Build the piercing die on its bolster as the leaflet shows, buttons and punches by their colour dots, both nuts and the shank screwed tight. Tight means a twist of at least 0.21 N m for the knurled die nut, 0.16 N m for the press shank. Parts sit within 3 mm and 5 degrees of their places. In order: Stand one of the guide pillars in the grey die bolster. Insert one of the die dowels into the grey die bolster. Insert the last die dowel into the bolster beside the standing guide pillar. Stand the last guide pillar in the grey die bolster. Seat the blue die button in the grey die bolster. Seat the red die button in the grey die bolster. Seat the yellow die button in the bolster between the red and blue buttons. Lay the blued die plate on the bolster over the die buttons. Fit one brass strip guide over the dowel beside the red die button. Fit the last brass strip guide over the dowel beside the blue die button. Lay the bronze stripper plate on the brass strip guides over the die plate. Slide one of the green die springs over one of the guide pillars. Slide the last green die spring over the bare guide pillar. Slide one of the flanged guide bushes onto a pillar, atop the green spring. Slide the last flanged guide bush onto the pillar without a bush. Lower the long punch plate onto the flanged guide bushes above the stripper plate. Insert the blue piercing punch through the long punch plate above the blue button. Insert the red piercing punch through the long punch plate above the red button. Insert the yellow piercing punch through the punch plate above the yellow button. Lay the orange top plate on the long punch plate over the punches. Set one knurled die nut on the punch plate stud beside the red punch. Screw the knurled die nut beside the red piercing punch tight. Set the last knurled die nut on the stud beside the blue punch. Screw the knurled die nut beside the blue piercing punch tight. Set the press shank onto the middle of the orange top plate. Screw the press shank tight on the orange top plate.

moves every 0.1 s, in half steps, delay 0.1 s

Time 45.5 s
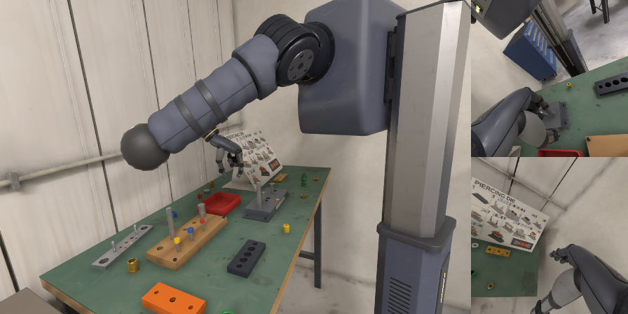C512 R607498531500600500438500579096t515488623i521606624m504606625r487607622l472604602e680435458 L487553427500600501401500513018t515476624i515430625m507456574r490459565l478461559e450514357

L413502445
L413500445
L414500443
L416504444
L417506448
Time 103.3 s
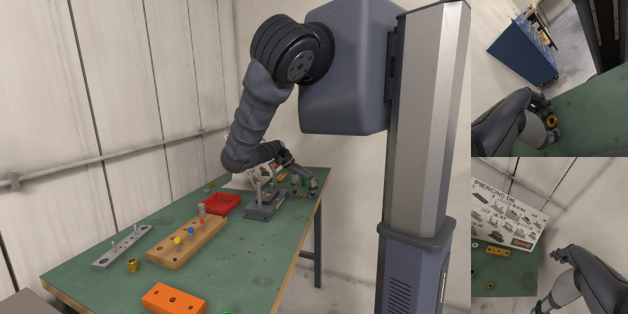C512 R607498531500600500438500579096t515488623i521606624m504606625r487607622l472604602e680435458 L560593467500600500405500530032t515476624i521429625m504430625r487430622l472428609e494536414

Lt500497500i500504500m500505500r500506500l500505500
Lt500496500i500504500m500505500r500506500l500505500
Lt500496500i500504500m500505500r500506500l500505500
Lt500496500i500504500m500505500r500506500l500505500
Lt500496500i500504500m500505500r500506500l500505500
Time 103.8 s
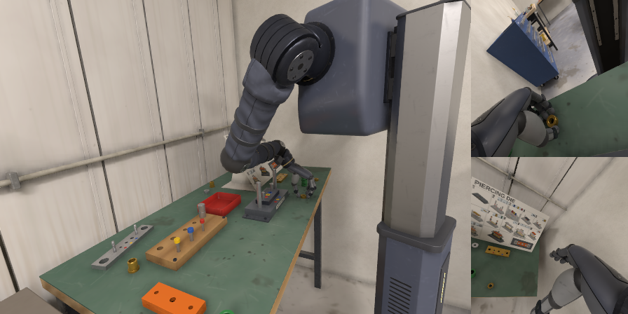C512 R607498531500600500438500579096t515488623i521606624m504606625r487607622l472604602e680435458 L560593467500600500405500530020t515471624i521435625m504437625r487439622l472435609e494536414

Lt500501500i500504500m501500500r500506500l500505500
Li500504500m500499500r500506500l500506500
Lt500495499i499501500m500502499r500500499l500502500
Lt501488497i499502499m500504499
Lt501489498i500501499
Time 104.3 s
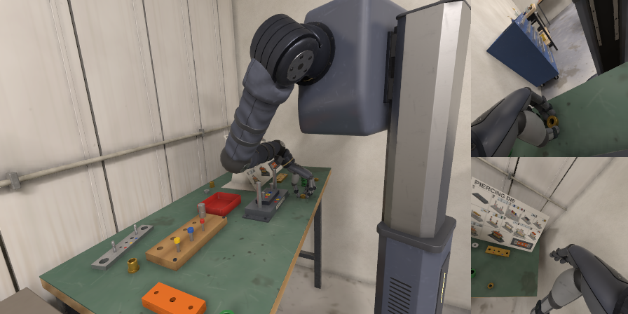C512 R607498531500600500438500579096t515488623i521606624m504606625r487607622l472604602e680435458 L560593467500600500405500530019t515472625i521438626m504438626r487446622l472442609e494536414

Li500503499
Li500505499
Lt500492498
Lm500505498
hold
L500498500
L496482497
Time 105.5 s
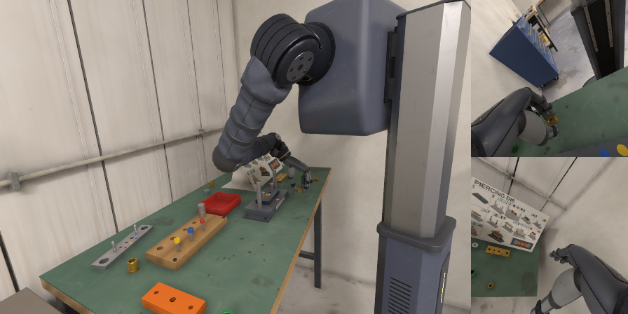C512 R608498531500600500438500579096t515488623i521606624m504606625r487607622l472604602e680435458 L554583464500600500405500530017t516469624i521437626m504438626r487444621l472441609e486534411

L413452457t499488497i500506498
L411456457
L411462457t500488496i499506498m501505498
L413472457
L422490463
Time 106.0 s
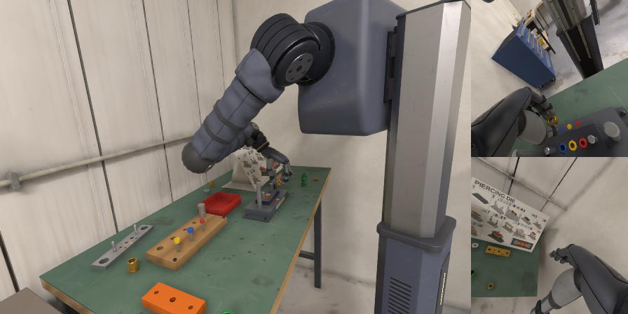C512 R607498531500600500438500579096t515488623i521606624m504606625r487607622l472604602e680435458 L531570453500600501405500530016t515469624i522438625m504438626r487444621l472441609e468529397

L437506470
L465522482t501490498i500505499
L485528493t500492498i500504499m500505498
L496520499
L500506500500500502500
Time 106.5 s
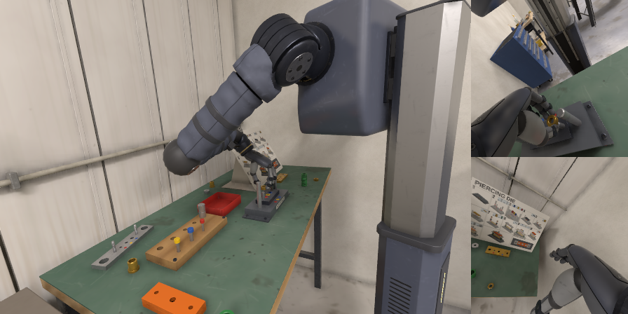C512 R607498531500600500438500579096t515488623i521606624m504606625r487607622l472604602e680435458 L517572446500600500405500530017t515469624i521438625m504438626r487444621l472441609e461527386

hold
hold
L498502500
L498504502
L498508502
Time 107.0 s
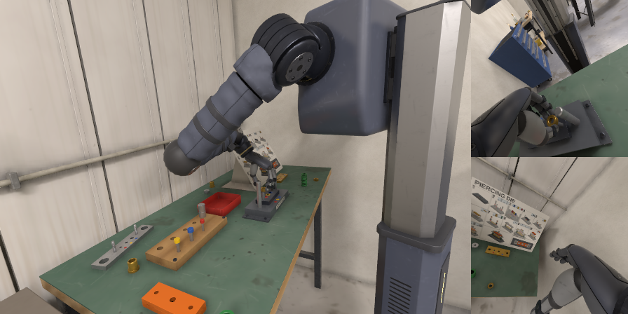C512 R607498531500600500438500579096t515488623i521606624m504606625r487607622l472604602e680435458 L517573446500600500405499530017t515469624i521438625m504438626r487444621l472441609e461527386

L500508500
L500508500
L500508500
hold
hold
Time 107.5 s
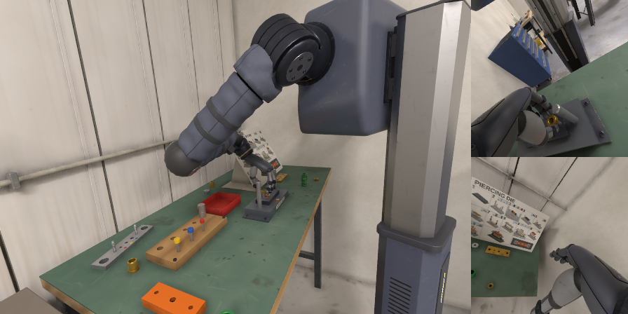C512 R607498531500600500438500579096t515488623i521606624m504606625r487607622l472604602e680435458 L516575446500600500405500530017t515469624i521438625m504438626r487444621l472441609e462528386

hold
L500508500
L500518500
L500522500
L500520500
L500514500
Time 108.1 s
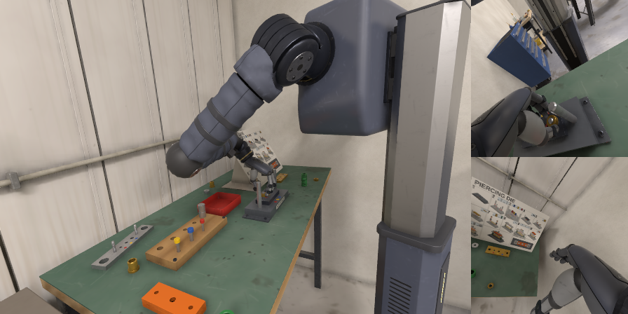C512 R607498531500600500438500579096t515488623i521606624m504606625r487607622l472604602e680435458 L516579446500600500405500530017t515469624i521438625m504438626r487444621l472441609e463529386

L500510500
L500508500
L500506498t501492498
hold
hold
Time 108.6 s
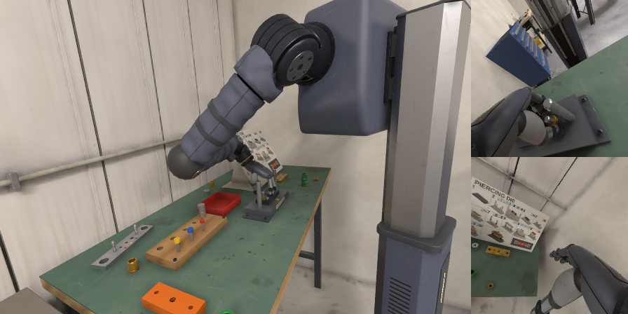C512 R607498531500600500438500579096t515488623i521606624m504606625r487607622l472604602e680435458 L516582446500600500405500530017t515470624i521438625m504438625r487444621l472441609e463530386

hold
R484506487500498500500t500508501i500492501m500492500r500492500l500494503 Lt500496499i500502499m500502499
R469516471500496500500t500512501i500488501m500488500r500488500l500491505 Lt499500500i500501500m500500501
R459536463500496500500t500512501i500487501m500488500r500488500 Lt500501500i500498500m500498500r500498500l500498500
R457558462500494500500t500512500i500489500m500488500r500488500l501494503 Lt500503500i500497500m500497500r500497500l500497500
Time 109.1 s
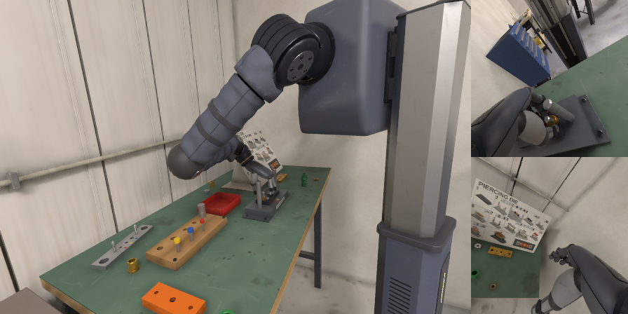C512 R605499529500600500438500578094t515492624i521600625m504602625r488602622l472601604e680435459 L516582446500600500405499530017t515470624i521438625m504438625r487444621l472441609e463530386

R462578468500492500500t500512500i500489500m500488500r500488500l501491503 Lt500503500i500496500m500496500r500495500l500495500
R471592473500492500500t500512500i500489500m500488500r500488500l501490502 L500496502t500507500i500492500m500491500r500490500l499489500
R478598479500492500500t500512500i500489500m500488500r500488500l500489501 L500480502500496500500t500508500m500490500r500489500l499487500e489490502
R483600484500492502500t500501500i500500499m500499500r500494500l500493500 L500464500500490500500t500505500m500494500r500490500l501490500
R486600487500492500500t501511499i500495499m500497499r500495500l500493500 L500458498498480500500t500501500m500499500
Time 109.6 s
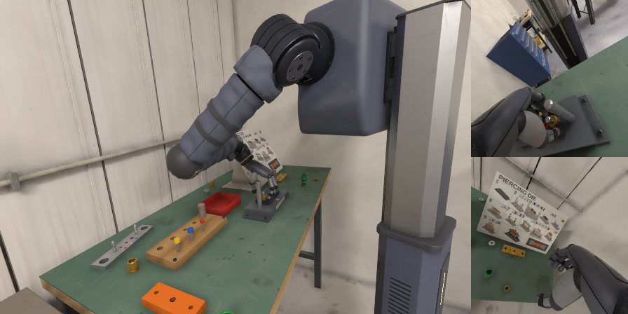C512 R595522520500600500432501574052t515513624i521580626m504581625r488581622l473585609e677438470 L516580446500600500404499529033t515477625i521430625m504429626r487434621l471430609e462529386

R488600487502492500500t500501500i500496500m500496500r500497500l500497500 L500460500500470500500l501499500
R490602490502492500500t500503500i500495500m500495500r500497500l500496500 L498462502500464500500
R491602494502492500500t499501500i500497500m500496500 L494464501500462498500
R495602495500492498500t501515497i500493499m500497499 L492464500500464498500
R497602495500492498500t500502500i500499500m500498500 L492464500500464500500
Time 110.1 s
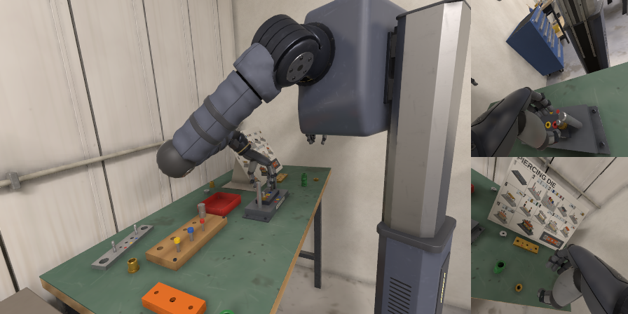C512 R592550517499600500427500568042t515518624i521575625m504575625r488575622l473577609e677460483 L516569446500600500400500502036t515478625i521428625m504428626r487428621l472425609e459526380

R496600497502494500500t501510499i500495500m500496500 L492464500500464500500
R496598497502494500500t499493502i500503501m500500501 L488466500500464500500
R498590498500494500500 L484466501500464500500
R500578498500494500500 L483468503500464500500
R500562500500494500500t500497500m500501500 L481470502500464500500
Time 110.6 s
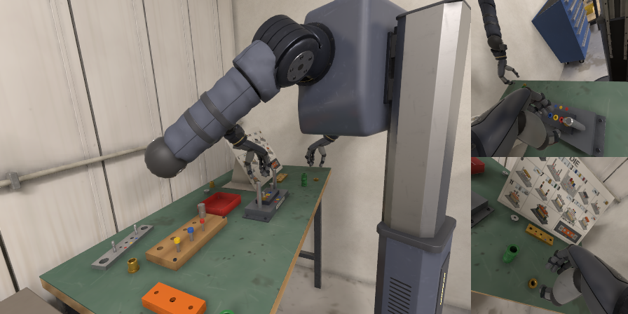C512 R591577516500600500423500564035t515522625i521573625m504573625r488575622l473577609e673480490 L513559446500600500405500468035t515478625i521428625m504428626r487428621l472425609e455523372

R500544500 L477472503500462500500
R500522500 L473474503500464500500
R500506500 L471476502500464500500
R500500500 L469480502500464500500
L467484503500464500500
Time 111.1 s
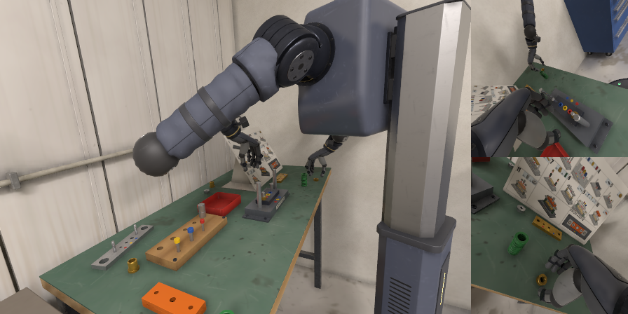C512 R591587516500600500421500561039t515519625i521574626m504574625r488575622l473577609e672487491 L507552447500600500420500440035t515478625i521428625m504428626r487428621l472425609e453520364

L464486505500464500500
L464490505500464500500
L464492505500464500500
L465494503500464500500
L462498504500462500500
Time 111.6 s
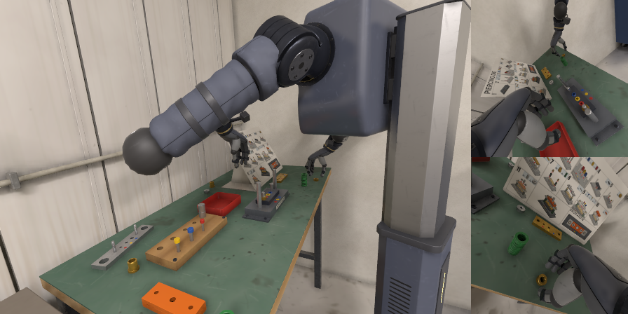C512 R591587516500600500421500562039t515519625i521574626m504574625r488575622l473577609e671487491 L497549448500600500445500417035t515478625i521428625m504428626r487428621l472425609e452517358

L462500504500462500500
L462500504502464502500
L465500503500464502500
L465500503500464500500
L467498503500468500500
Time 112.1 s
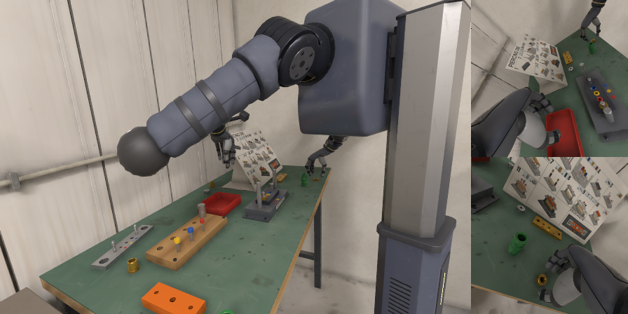C512 R591587516500600500421500562039t515519625i521574626m504574625r488575622l473577609e672487491 L487548449500600500477500403035t515478625i521428625m504428626r487428621l472425609e452516353

L479500502500482500500
hold
hold
L500500500500500502500
hold
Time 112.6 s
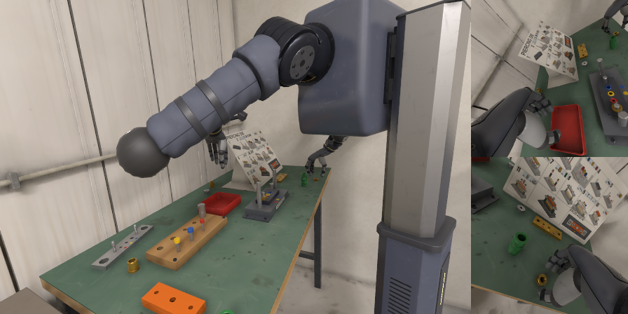C512 R591587516500600500421500562039t515519625i521574626m504574625r488575622l473577609e672487491 L482548450501600500496500400035t515478625i521428625m504428626r487428621l472425609e452516352

hold
R498512500
R498524500
R498528500500498500500
R498522500
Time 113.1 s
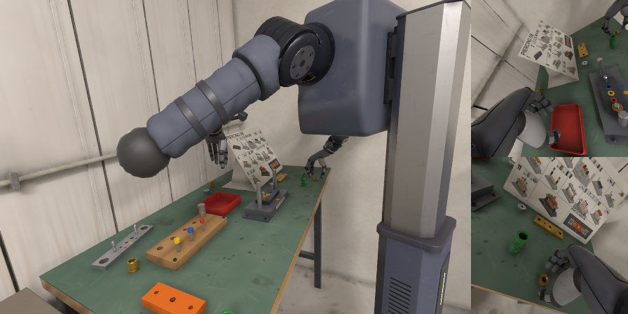C512 R591589516500600500421500561039t515519625i521574626m504574625r488575622l473577609e671489491 L481548450500600500496500400035t515478625i521428625m504428626r487428621l472425609e452517352

R500512500
hold
hold
Rt500505500i500495500m500495500r500495500l500496500
Rt500506500i500494500l500495500
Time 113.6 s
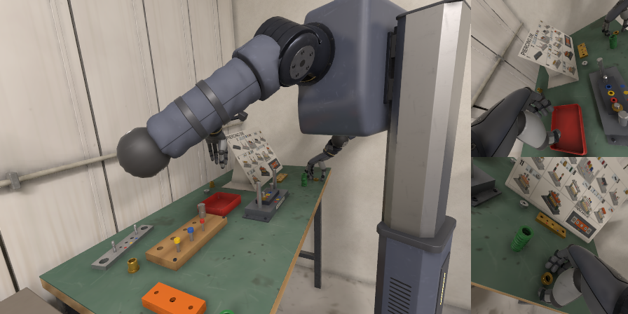C512 R591593516500600500421500561039t515519625i521574626m504574625r488575622l473577609e670492491 L481548450500600500496500400035t515478625i521428625m504428626r487428621l472425609e452517352

Rt500506500i500494500m500495500r500495500l500495500
Rt500505500i500494500m500495500r500495500l500495500
Rt500505500i500494500m500495500r500495500l500495500
Rt500505500i500494500m500495500r500495500l500495500
Rt500505500i500494500m500494500r500495500l500495500
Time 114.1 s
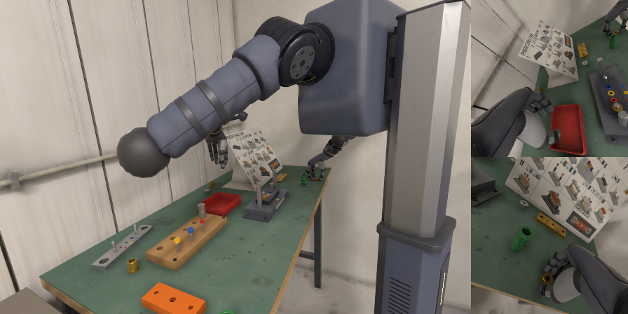C512 R591593516500600500421500561021t515528625i521564626m504565626r488566622l472568609e670492491 L481548450500600500496500400035t515478625i521428625m504428626r487428621l472425609e452517352

Rt500501500i500498500m500494500r500495500l500495500
Rt500503499i500497499m500499499r500492500l500492500
Rt501509497i500496498m500499498r500494500
Rt501515496i500494498m500499498
Rt501515496i499493498m500497499
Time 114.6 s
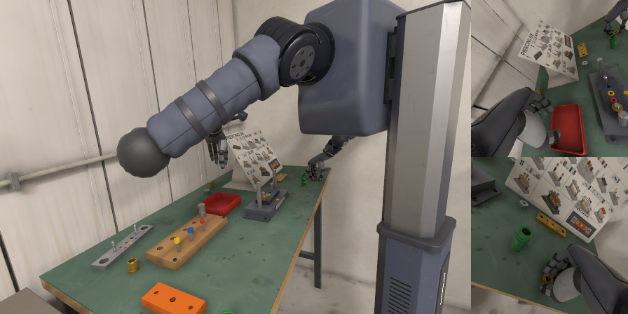C512 R591592516500600500421500561018t515529625i521561626m504563625r488557622l472559609e670492491 L481548450500600500496500400035t515478625i521428625m504428626r487428621l472425609e452517352

R500500500t501513497m500495499
hold
Rt501511497m501494498
hold
hold
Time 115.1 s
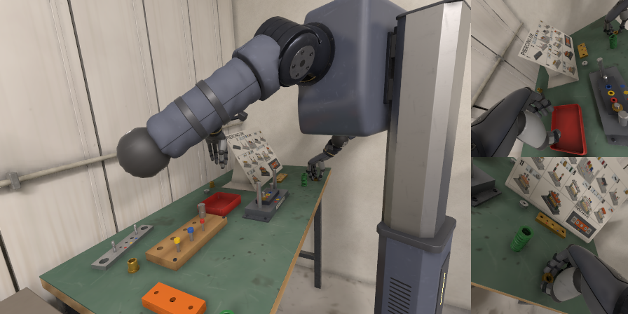C512 R591593516500600500421500561016t515532624i521561626m504564626r488556622l472558609e670492491 L481548450500600500496500400035t515478625i521428625m504428626r487428621l472425609e452517352

R500482500
R498462498
R493442494
R486430489
R472422478
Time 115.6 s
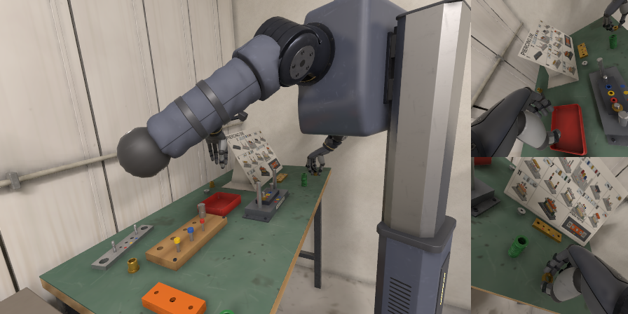C512 R590583515500600500421500561016t515532624i521561626m504563626r488556622l472558609e672486491 L481548450500600500496500400035t515478625i521428625m504428626r487428621l472425609e452517352

R456422466
R440436455
R431450449
R424462443
R422470441500502500500
